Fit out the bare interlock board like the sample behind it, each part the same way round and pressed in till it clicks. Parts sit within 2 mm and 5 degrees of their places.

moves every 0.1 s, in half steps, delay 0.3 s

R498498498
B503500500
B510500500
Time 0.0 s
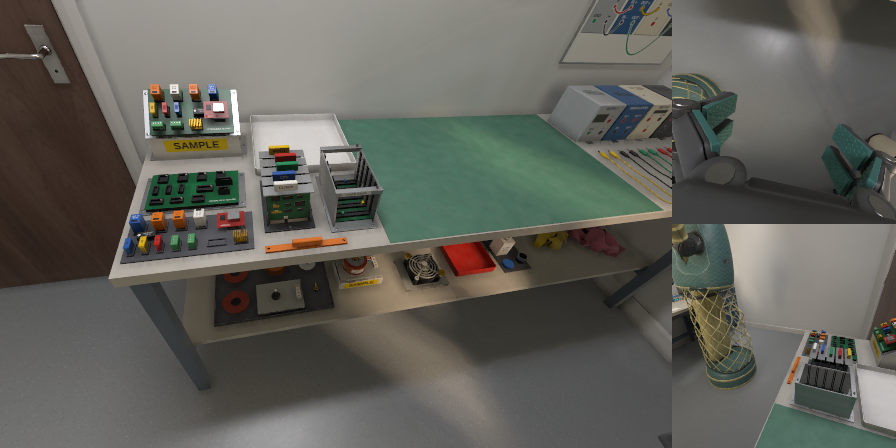C546 R596577262500600500600500510112e534426215

B519500500
B529500500
R499502506 B538500500
B546500500
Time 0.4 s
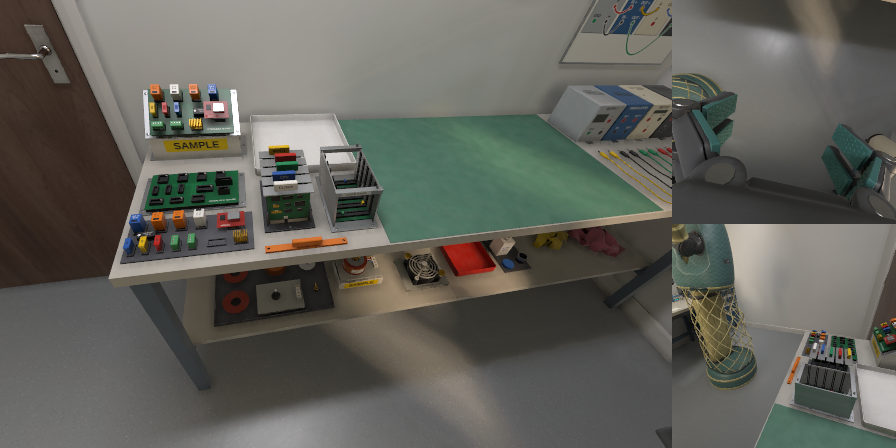C546 R595577265500600501600500510112e534426219

B553500500
B559500500
B563500500
B565500501
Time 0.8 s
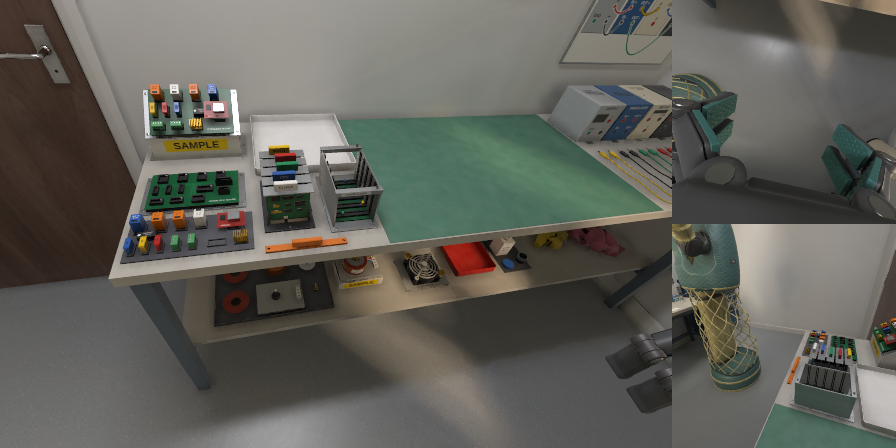C546 R594577282500600501600500510112e533426233

B566500501
B566500500
B564500500
B560500500
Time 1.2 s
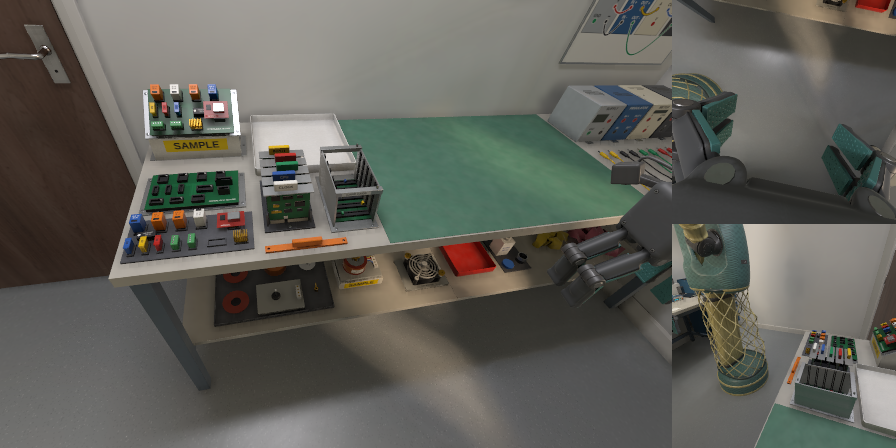C546 R591577309500600500600500510112e530426259

B555500501
B549500500
B541500500
B532500500
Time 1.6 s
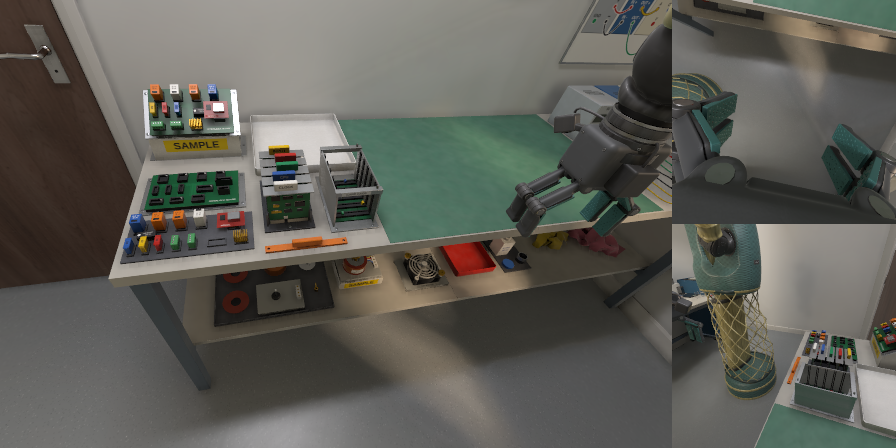C546 R588577336500600500600500510112e527427286

B523500501
B513500500
hold
hold
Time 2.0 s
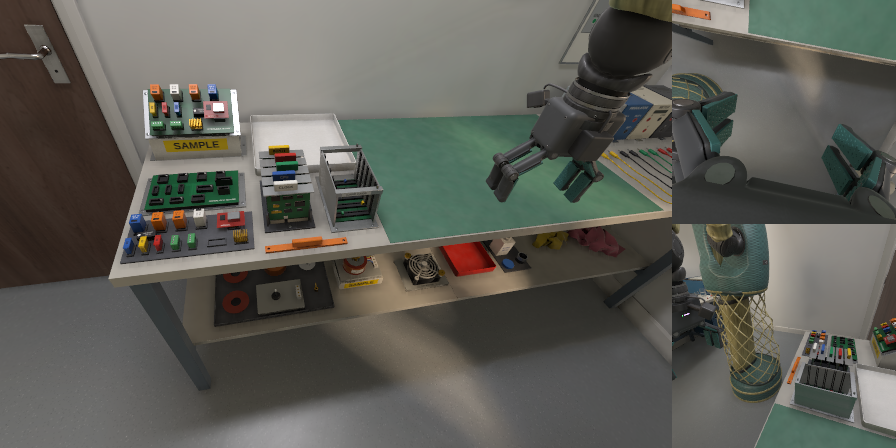C546 R587577353500600500600500510112e525427306

hold
hold
hold
hold
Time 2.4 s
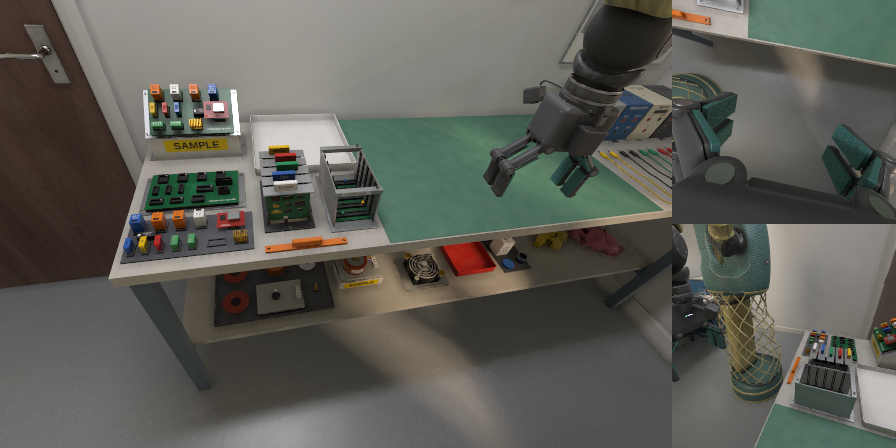C546 R587577354500600500600500510112e525427308

hold
hold
hold
hold
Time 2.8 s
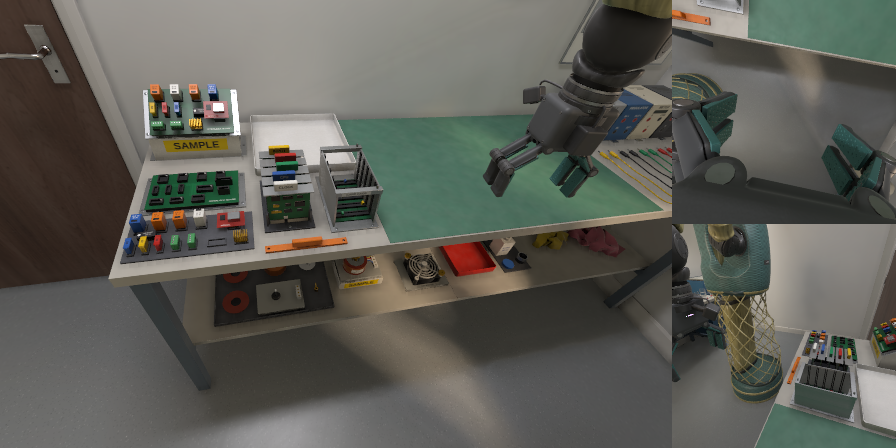C546 R587577354500600500600500510112e525427307

R482498502500500500460
R464498504500500500460
R438498507500500500460
R415498510500500500460
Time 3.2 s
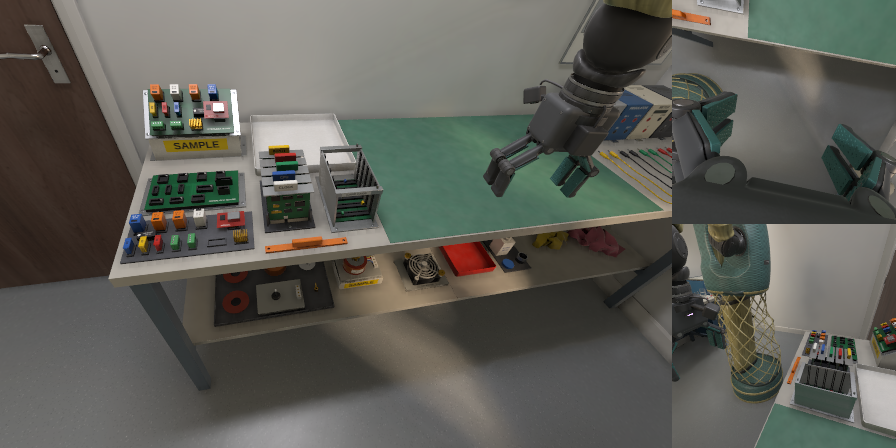C546 R586577354500600500600500510112e525426307

R397496514500500500460
R389498515500498500473
R387500515
R389502515
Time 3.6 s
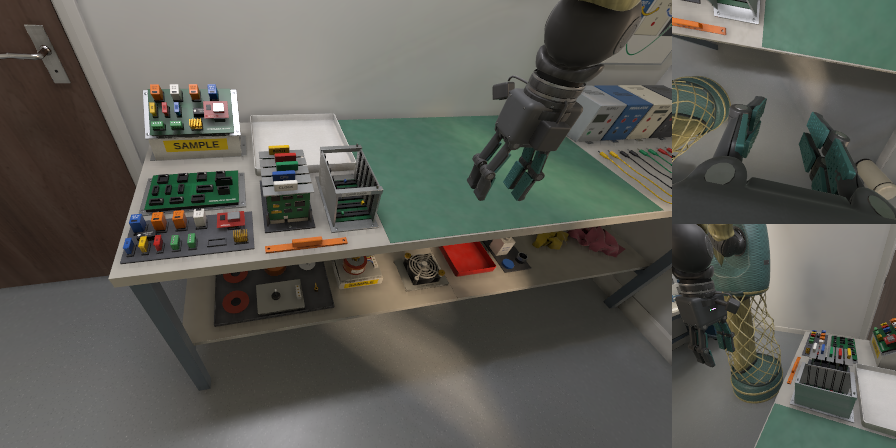C546 R572577356500600501600500510052e519423309

R391506514e432484526
R393506514500498500500
R389504515
R387502515500498502500
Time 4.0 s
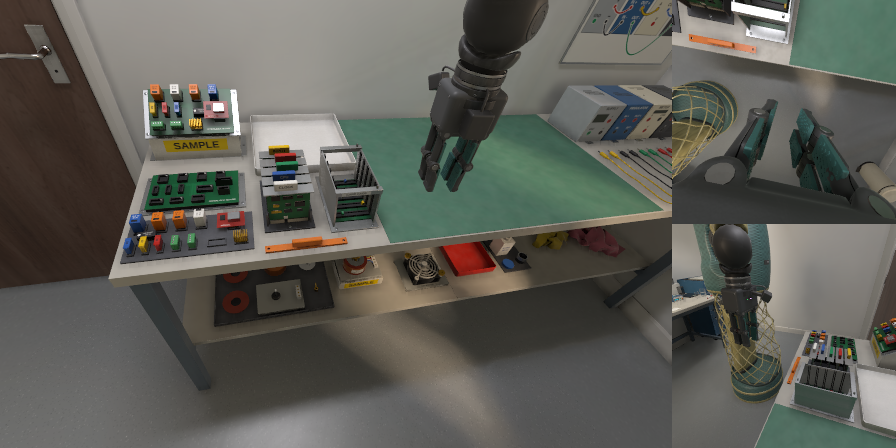C546 R548578359501600501599499511029e506418313

R389504515500498502500
R393508516500498502500
R389510517498496500500
R389510517
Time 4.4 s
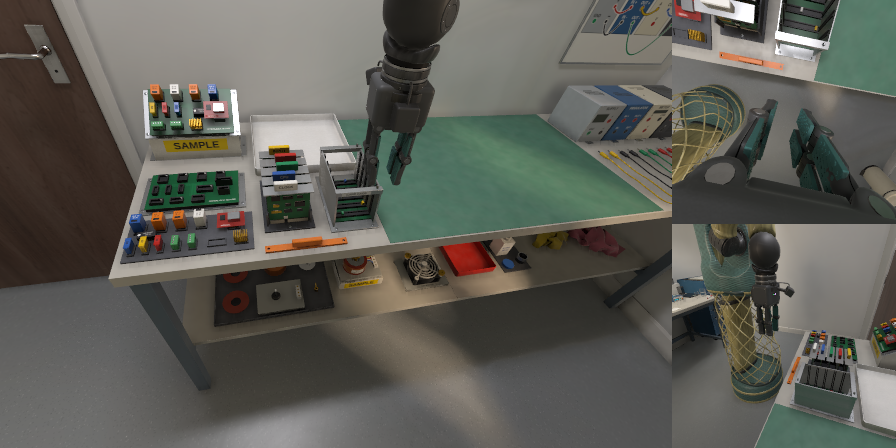C546 R522579363501600501599499512029e487415319

R387510515500498502500
R391510514500496502500e433504514
R393514514e425506517
R391516516500496502500e425510516
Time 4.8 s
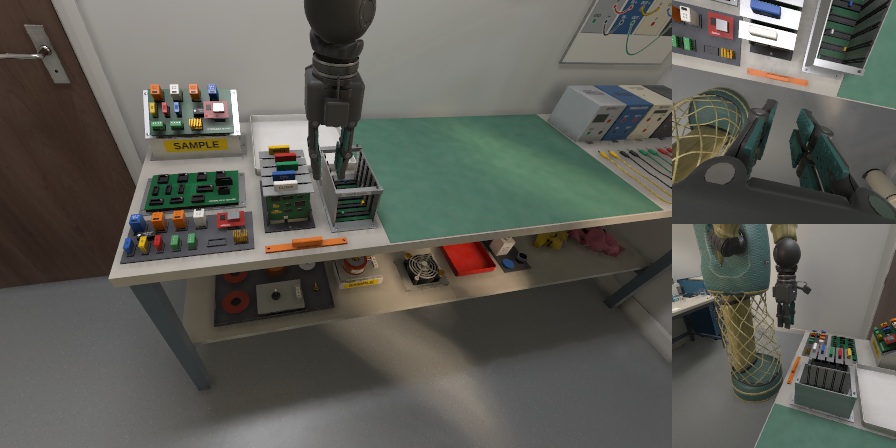C546 R501581366501600500599499514029e474414323

R389518517e429510514
R389520515500496500500e429514514
R393522514500496500500e429518514
R395524516502496502500e429520512
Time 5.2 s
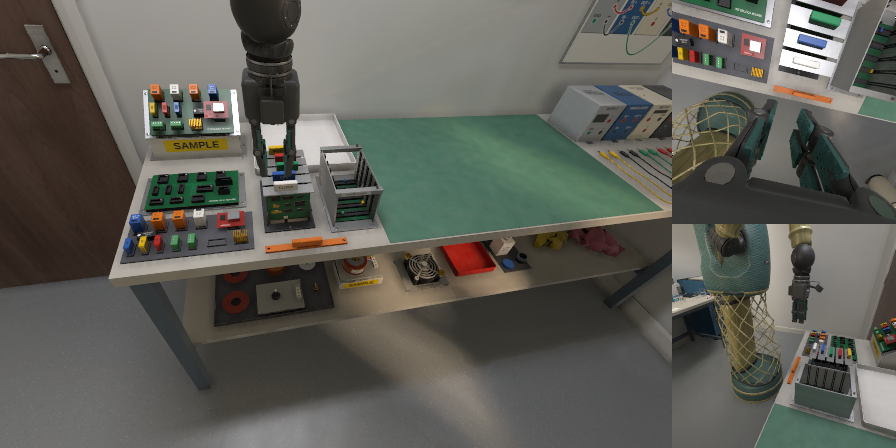C546 R477584369500600500599500517029e458416327

R395528516500496502500e429526512
R395530516500496502500e431528512
R397536516500496502500e431534514
R399542513e431540516
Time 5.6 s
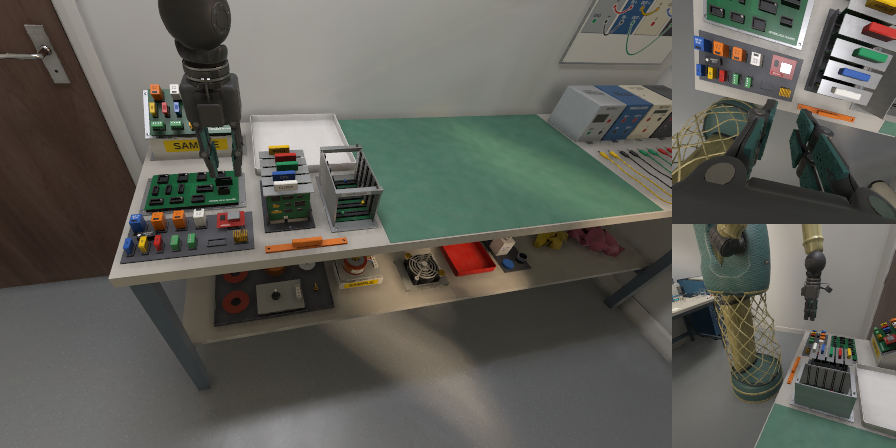C546 R451591373501600500598499520029e437421330

R403550513500496500500e434546518
R409556514e438552519
R417568513e444560524
R427576510e453568527
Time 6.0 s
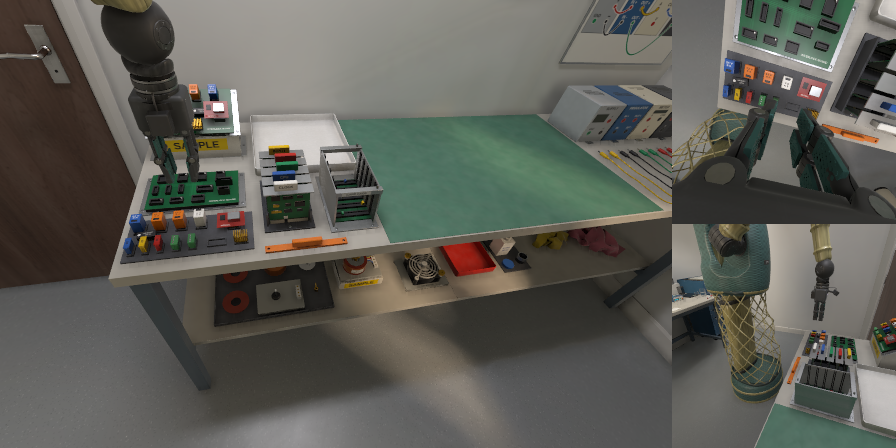C546 R429600376501600499598500522029e420430333

R446578506e469566530
R466574504e485562532
R486552504e499546526
R496534500e504528518
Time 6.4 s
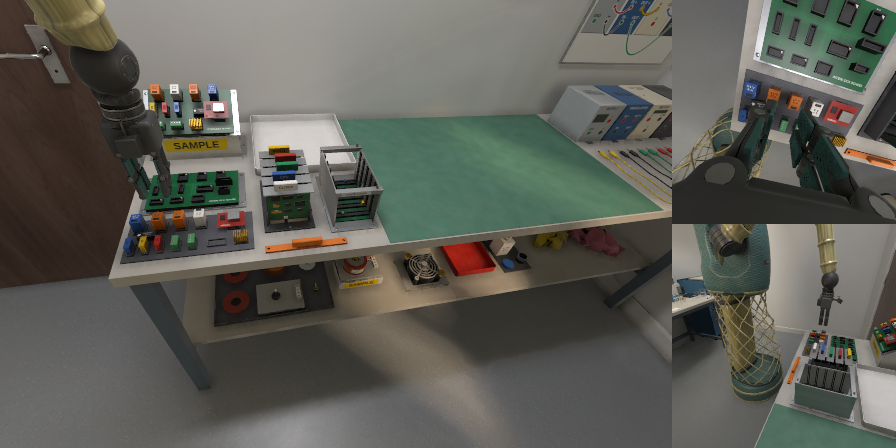C546 R415613378501600499597500523029e411441337

R500514500e505512507
Re502504504
hold
hold
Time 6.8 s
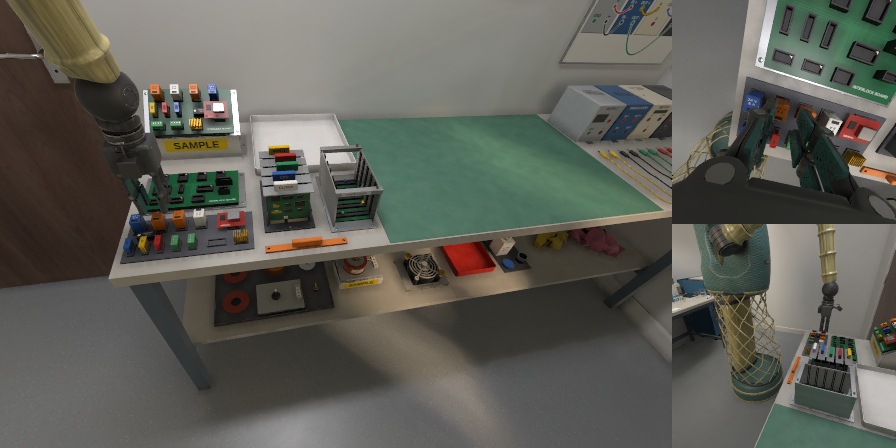C546 R412624379500600499597500523029e408451342

hold
R500500500
hold
hold
R494516499
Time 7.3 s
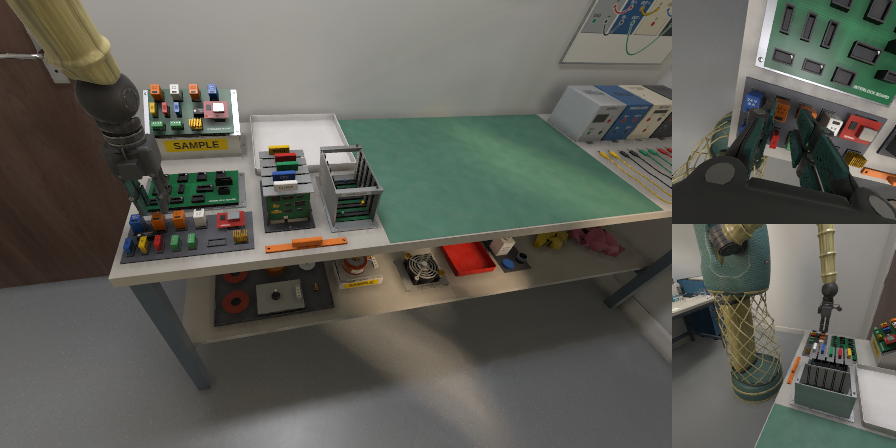C546 R412624379500600500597500523029e409451343

R490534497502498500500
R492544499
R496540502
R500526500
R500512498
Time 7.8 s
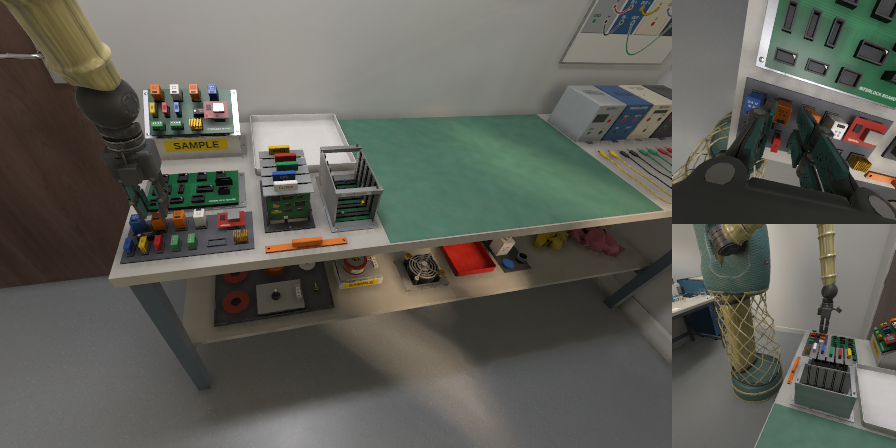C546 R410629378500600500597500523029e408457345

R500504498
hold
hold
R500500500500500500482
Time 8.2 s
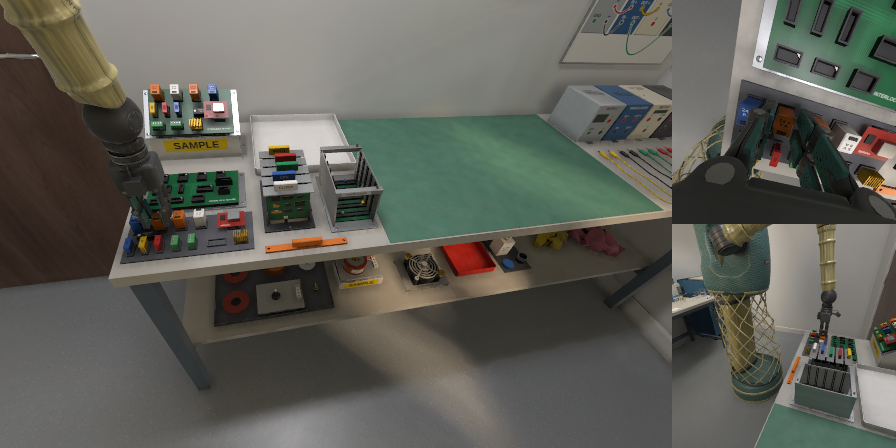C546 R410634378500600500597500523029e408460346

R500498500
hold
hold
R500500500
hold
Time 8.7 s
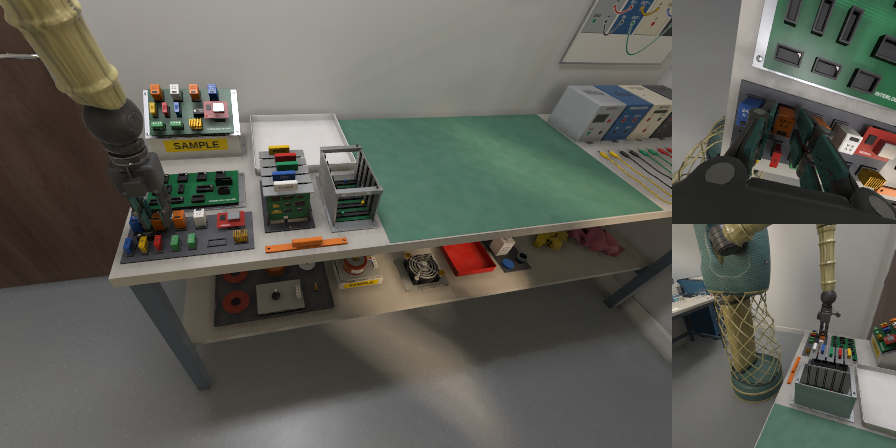C546 R410634378500600500597500523029e408460347

hold
hold
hold
hold
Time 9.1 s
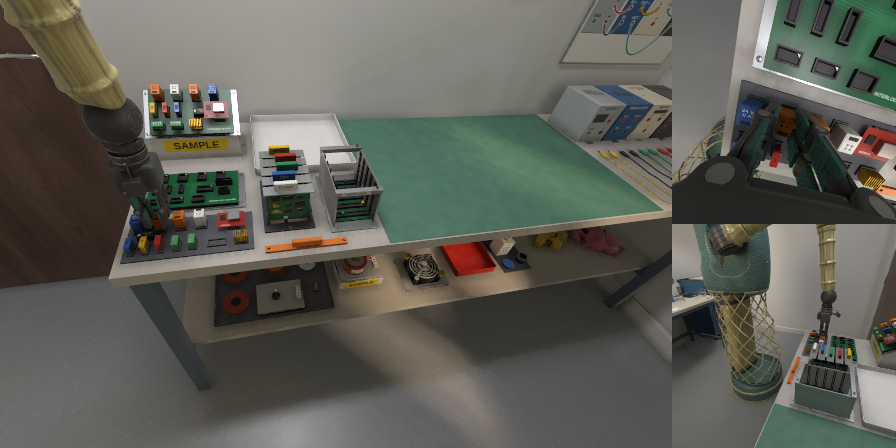C546 R410634379500600500597500523021e408460347

R500488500
R497476506
R489466529
R482464554
R473470582
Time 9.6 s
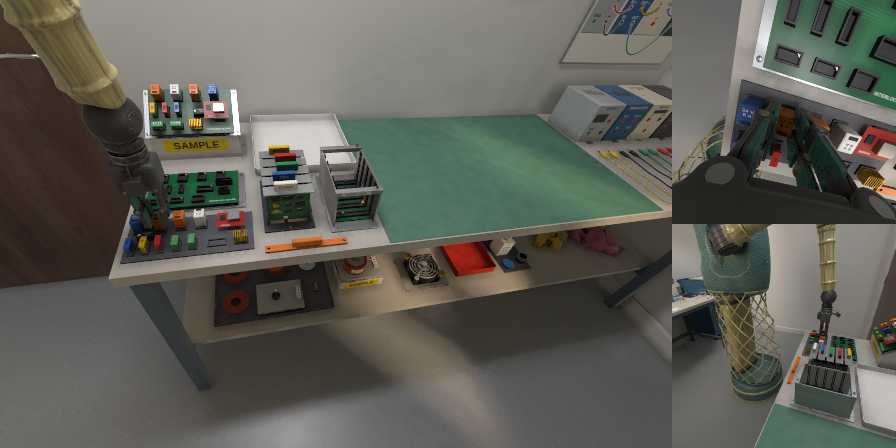C546 R410633379500600500597500524021e408459346

R467482596e493520505
R465492603e516530520
R469496602e523536526
R472500590e523538526
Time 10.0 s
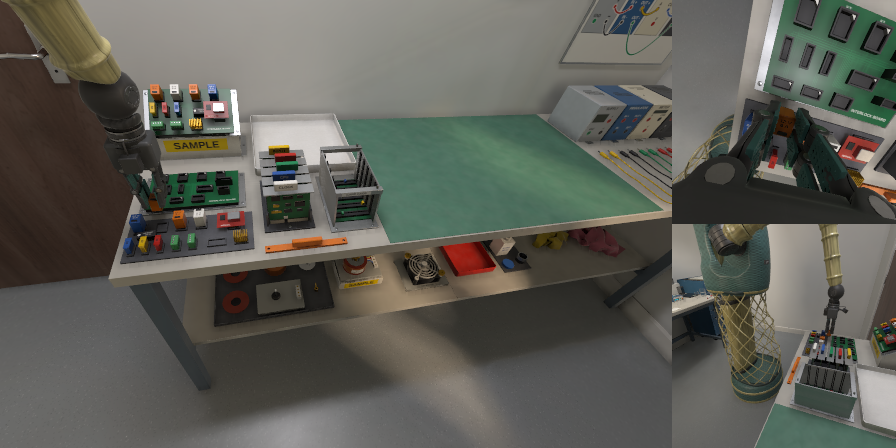C546 R406625392500600500597500524021e404458344

R474504575e516538520
R482506552
R489506529
R495502513
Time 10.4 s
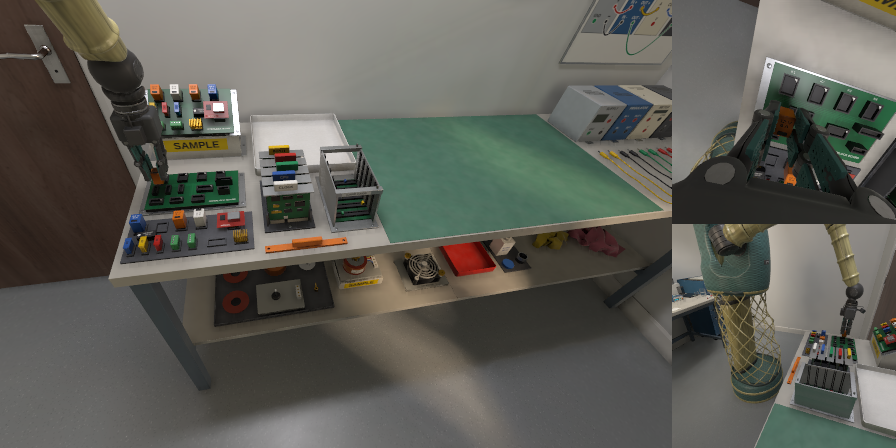C546 R400625410501600500597499523021e407465348

hold
hold
hold
hold
